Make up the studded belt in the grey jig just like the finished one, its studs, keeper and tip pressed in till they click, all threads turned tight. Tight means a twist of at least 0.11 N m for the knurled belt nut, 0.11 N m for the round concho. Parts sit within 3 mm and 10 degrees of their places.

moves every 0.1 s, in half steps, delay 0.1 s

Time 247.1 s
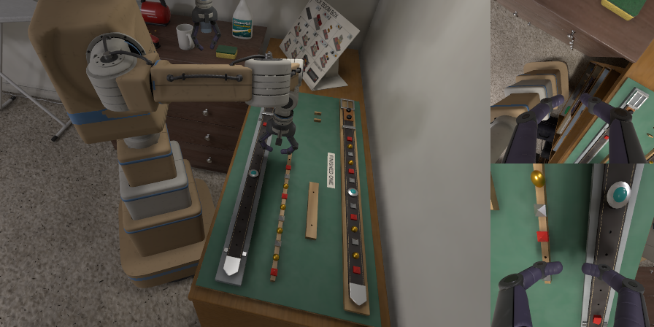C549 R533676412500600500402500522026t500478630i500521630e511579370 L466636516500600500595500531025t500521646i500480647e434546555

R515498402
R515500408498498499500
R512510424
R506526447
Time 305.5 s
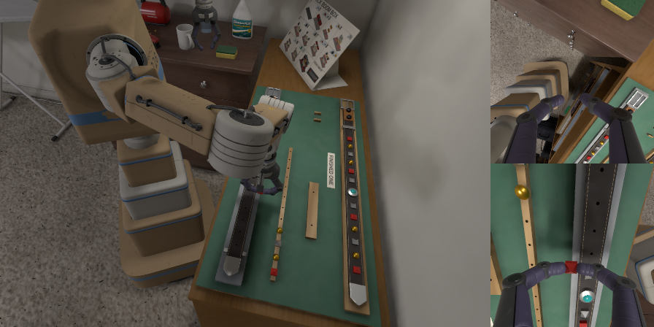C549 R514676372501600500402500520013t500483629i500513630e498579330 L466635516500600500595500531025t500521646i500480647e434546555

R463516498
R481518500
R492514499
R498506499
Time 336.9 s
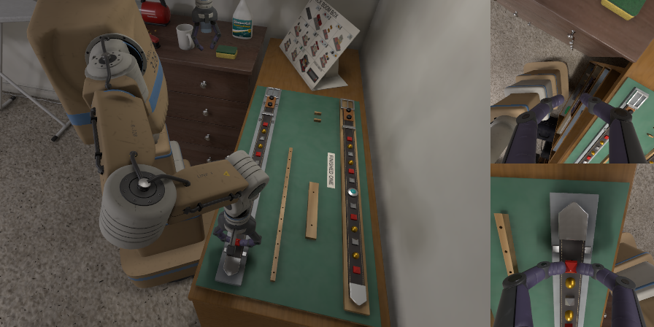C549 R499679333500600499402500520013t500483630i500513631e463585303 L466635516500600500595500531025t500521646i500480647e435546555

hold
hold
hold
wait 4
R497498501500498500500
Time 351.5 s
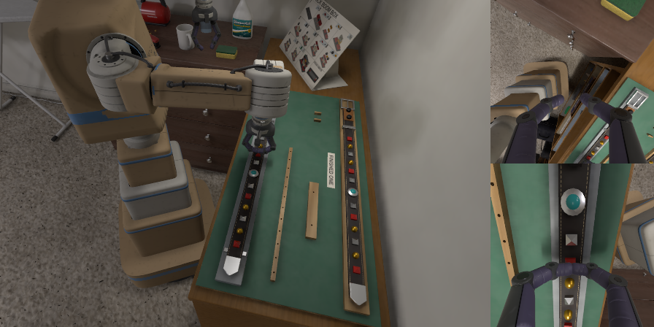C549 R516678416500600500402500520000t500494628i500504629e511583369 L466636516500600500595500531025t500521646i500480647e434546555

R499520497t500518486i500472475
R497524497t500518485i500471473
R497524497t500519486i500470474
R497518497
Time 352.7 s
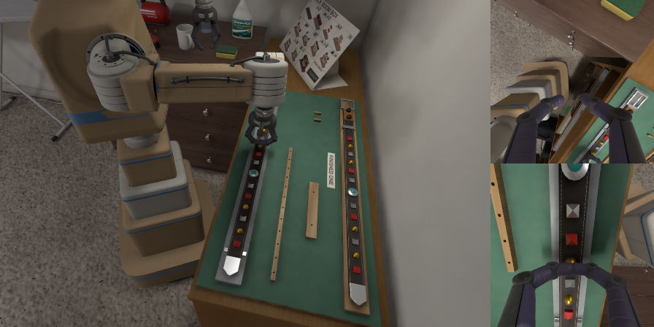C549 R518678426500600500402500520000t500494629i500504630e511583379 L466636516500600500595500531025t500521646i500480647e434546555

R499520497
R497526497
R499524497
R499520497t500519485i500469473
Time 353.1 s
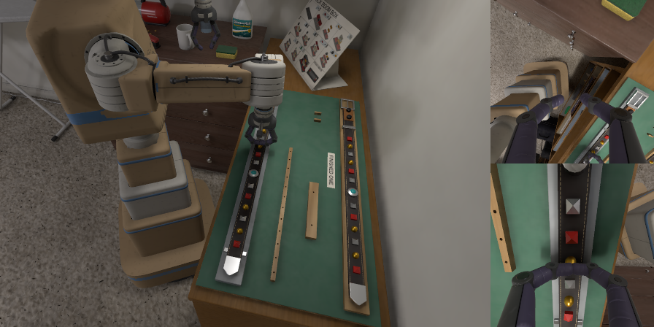C549 R519680426501600500402501520000t500495627i500505629e511585380 L466635516500600500595500531025t500521646i500480647e434546555

R499502497
R499484497t500519486
R499482497
Rt500520484i500470472
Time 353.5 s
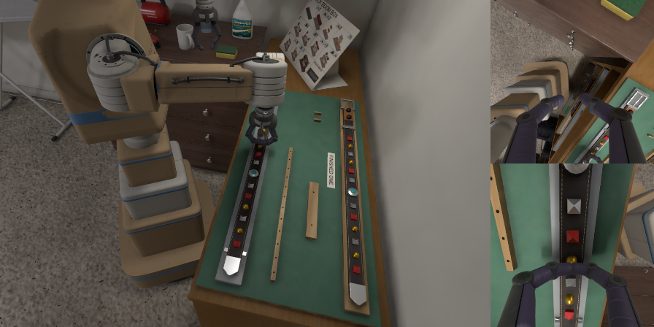C549 R519678427500600500402500520000t500494628i500504630e511584380 L467636516500600500595500531025t500521646i500480647e435546555

Ri500470471
hold
R499496497
hold
R499496508
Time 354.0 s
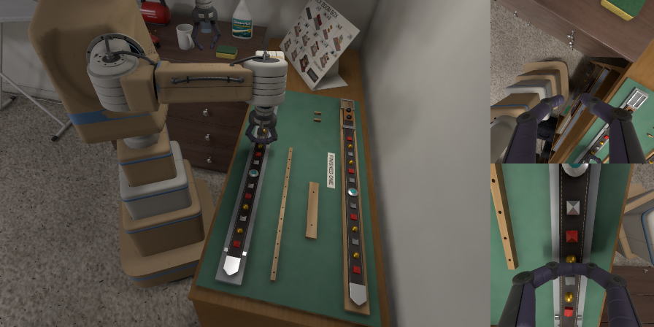C549 R519677426500600500402500520000t500494629i500504630e511583379 L466635516500600500595500531025t500521646i500480647e434546555

R503496528t500517486i500473476e495492536
R505498542t500513490i500478482e492496550
R507502544t500509493i500483487
R504508535t500505495i500489491
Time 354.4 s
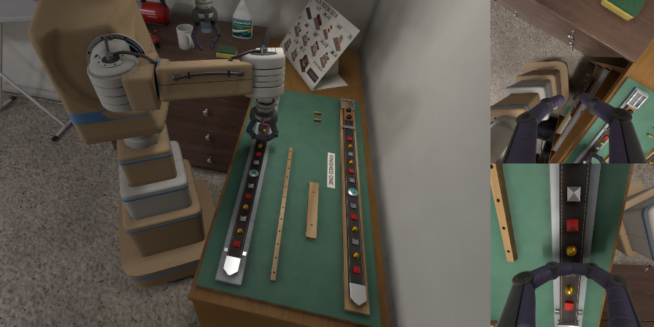C549 R520677432500600500402500520000t500494629i500504630e510582385 L466636516500600500595500531025t500521646i500480647e434546555

R502514513t500501498i500495496
R498520499t500497500i500501499
R497522497i500501500
R497522495t500506498i500489494
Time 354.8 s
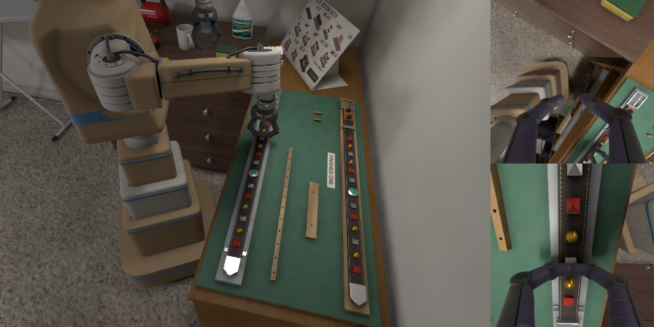C549 R521680436500600500402500520000t500493626i500504628e509585390 L466635516500600500595500531025t500521646i500480647e434546555

Rt500514493i500479485
R499506497t500519489i500472478
R497484497t500519490
R500474506
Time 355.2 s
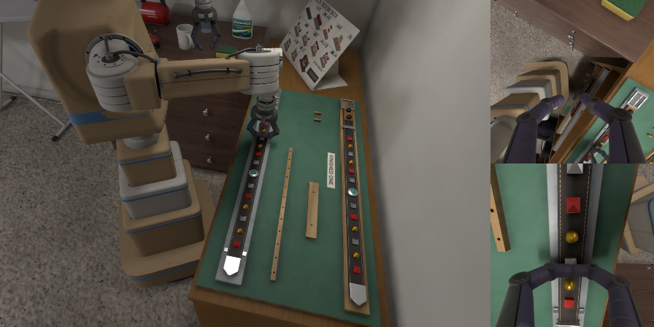C549 R521680436500600500402500520000t500493625i500505626e509585391 L466636516500600500595500531025t500521646i500480647e434546555

R503480524t500519486i500471474
R504492539i500470473
R505502542t500519485
R505508531
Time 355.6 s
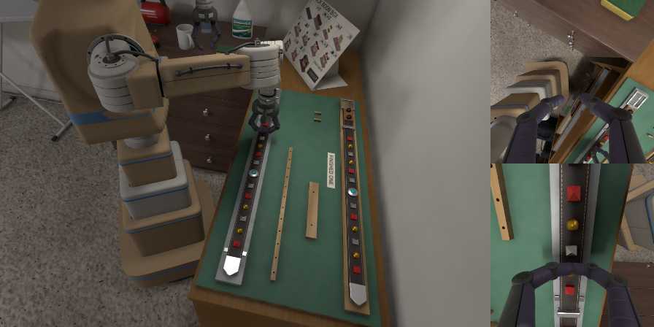C549 R522677442500600500402500520000t500494628i500504629e507584396 L466636516500600500595500531025t500521646i500480647e434546555

R502514513t500520484i500470472
R500518500
R497522495
R497526495t500520485
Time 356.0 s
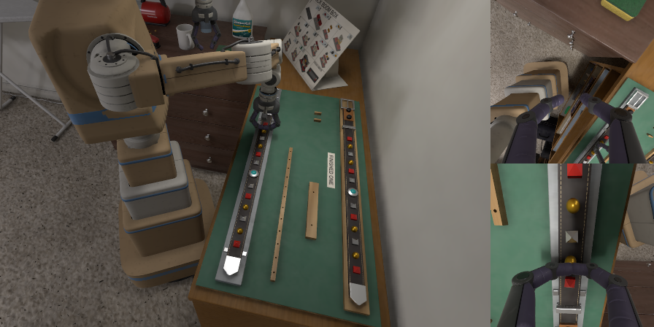C549 R523679446500600500402500520000t500494628i500504629e505586401 L466635516500600500595500531025t500521646i500480647e434546555

Ri500469473
R497512495t500519486i500469474
R497490497
R500480506
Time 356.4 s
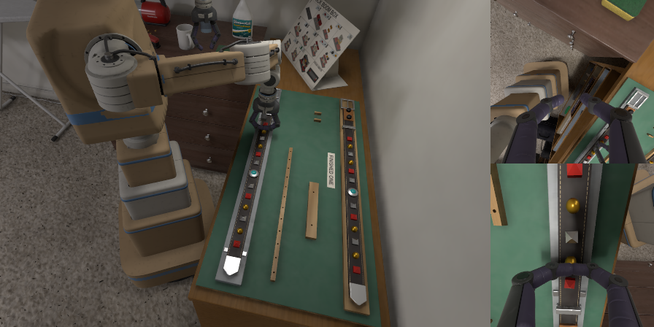C549 R523680446500600500402500520000t500495627i500505628e505586401 L466636516500600500595500531025t500521646i500480647e435546555

R503482524i500469472
R503490537t500520484
R505500542
R504508533
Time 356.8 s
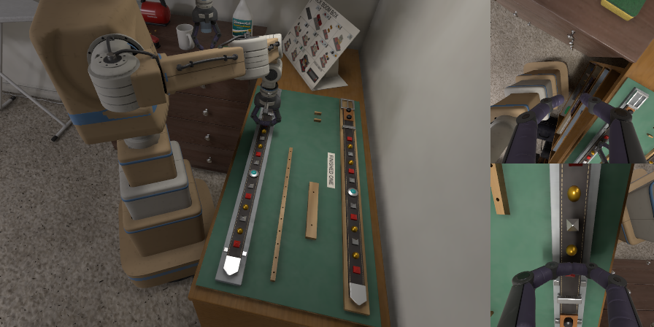C549 R524677451500600500402500520000t500494629i500504630e502585407 L466636516500600500595500531025t500521646i500480647e434546555

R502514513
R500518500
R497522495t500518486i500472475
R497524495t500515489i500474480
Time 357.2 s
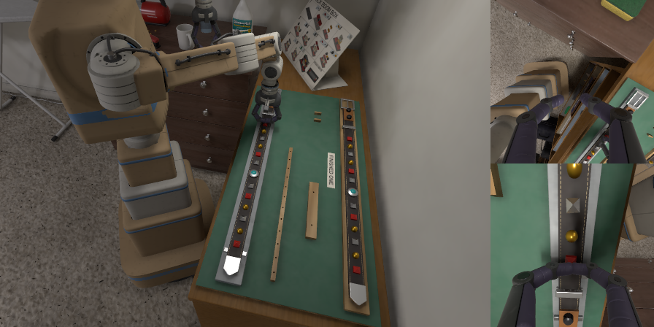C549 R525679456500600500402500520000t500495628i500504630e497588415 L466635516500600500595500531025t500521646i500480647e434546555

R497524495t500513492i500477484
R497512495t500511494i500479488
R497490495t500509496i500482491
R497480495t500506498i500486494
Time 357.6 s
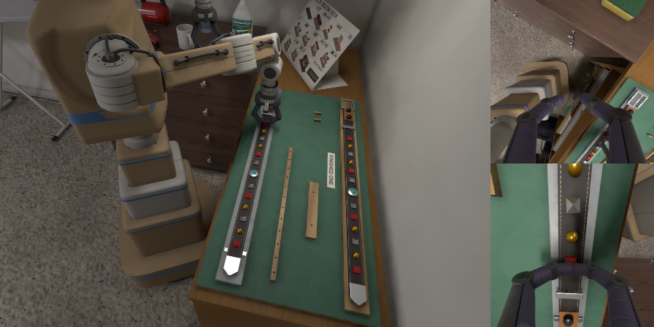C549 R525680456500600500402500520000t500495627i500505628e496589415 L466636516500600500595500531025t500521646i500480647e435546555

Rt500506497i500489494
Rt500507496i500488492
R495494496i500487491
Rt500508495i500486491
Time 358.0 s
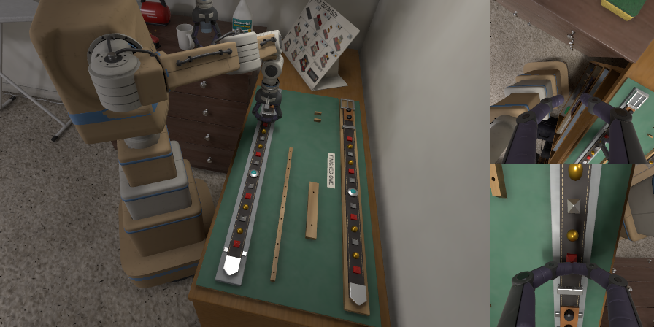C549 R525678456500600500402500520000t500494629i500504631e498587413 L466636516500600500595500531025t500521646i500480647e434546555

Ri500485490
Rt500509494i500485489
R496498494t500507495i500487491
R494498492t500503498i500493496
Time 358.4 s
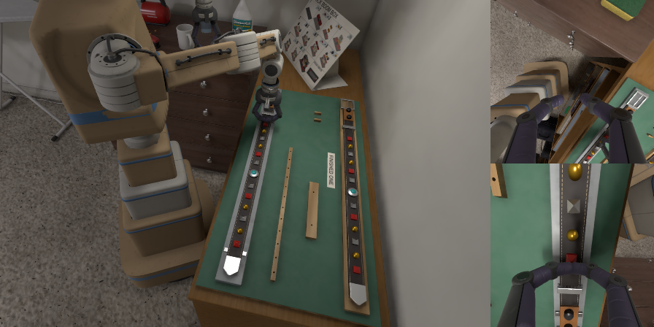C549 R525677456500600500402500520000t500494629i500504631e498587414 L466636516500600500595500531025t500521646i500480647e434546555

R497500491t500499499i500498498
Ri500499498
R497498495t500500499
hold
hold
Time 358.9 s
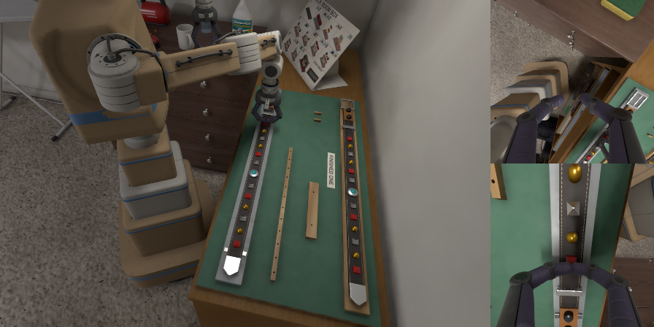C549 R525678455500600500402500520000t500492629i500505630e498587413 L466636516500600500595500531025t500521646i500480647e434546555

R496486494t500499500i500500499
R494474492t500489502i500511502
R491458482500498500500t500478503i500524503
R488446471500494500500t500476503i500527502
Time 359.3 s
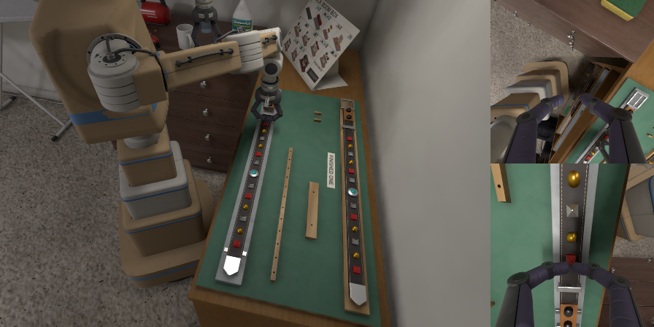C549 R524674455500600500402500520009t500485630i500510631e499585411 L466636516500600500595500531025t500521646i500480647e434546555

R479446453500490500500e529448442
R470448438500486500500t500493500e530440426
R466446424499480502500t500499499e524440419
R462442416499476502500i500501500e514436416
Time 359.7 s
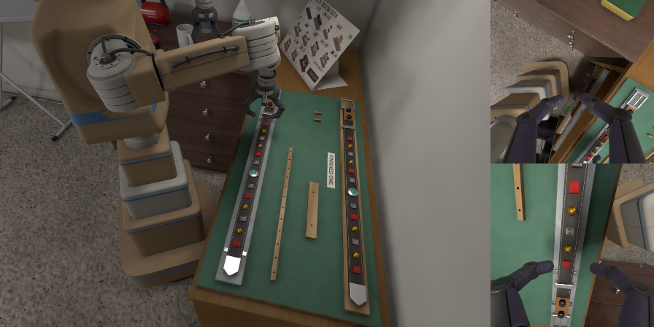C549 R520663444501600500401501511052t500465632i500533632e506574398 L466635516500600500595500531025t500521646i500480647e434546555

R461442414499472502500
R461440412499470504500t500501500i500499500
R462440414497470503500e492446422
R462440416497472501500e481440422
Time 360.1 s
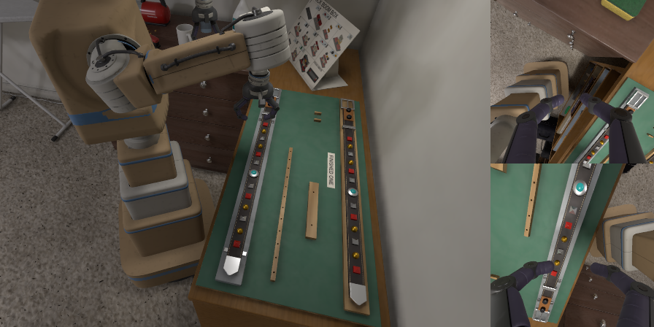C549 R513652428501600501400501493051t500466631i500534632e508561378 L466636516500600500595500531025t500521646i500480647e434546555

R463444419499476502500e477450421
R466450424499480504500
R472458438497484503500
R477470453497488501500
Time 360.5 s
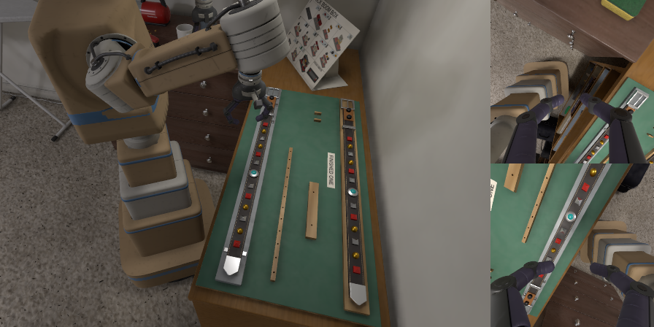C549 R505639409501600501404501473050t500466632i500533632e503550360 L466635516500600500595500531025t500521646i500480647e434546555

R488482473
R492490487499498502500
hold
hold
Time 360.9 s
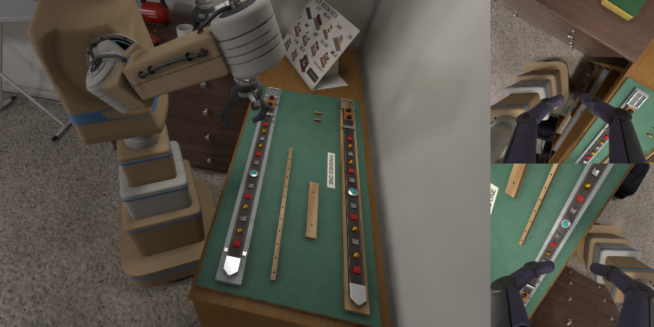C549 R503636404500600500405500470050t500466632i500533632e500548353 L466636516500600500595500531025t500521646i500480647e434546555

R498498499
hold
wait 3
R499496502
R499496504
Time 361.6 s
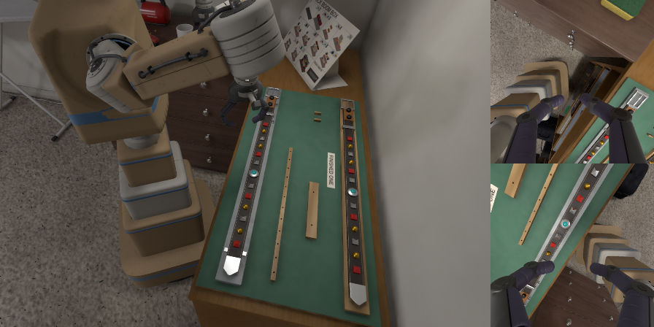C549 R503636404500600500405500470050t500466632i500533632e500548353 L466636516500600500595500531025t500521646i500480647e434546555

R497498501
hold
hold
hold
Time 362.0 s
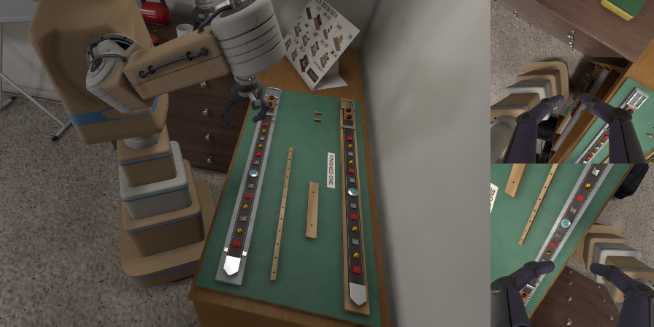C549 R503636404500600500405500470050t500466632i500533632e500548353 L466636516500600500595500531025t500521646i500480647e434546555

hold
hold
hold
hold
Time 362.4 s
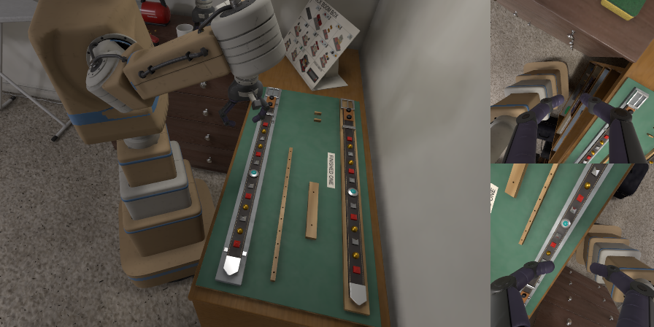C549 R503636404500600500405500470050t500466632i500533632e500548353 L466636516500600500595500531025t500521646i500480647e434546555

hold
hold
hold
hold
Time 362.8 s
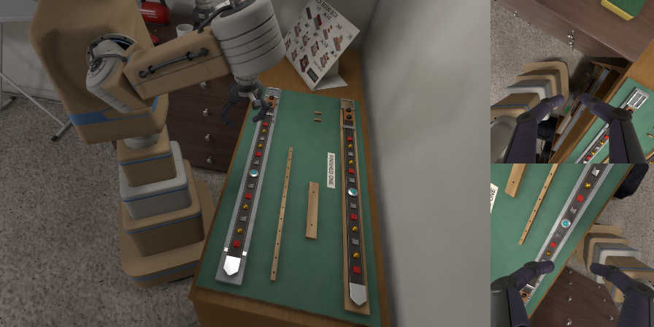C549 R503636404500600500405500470050t500466632i500533632e500548353 L466636516500600500595500531025t500521646i500480647e434546555

done
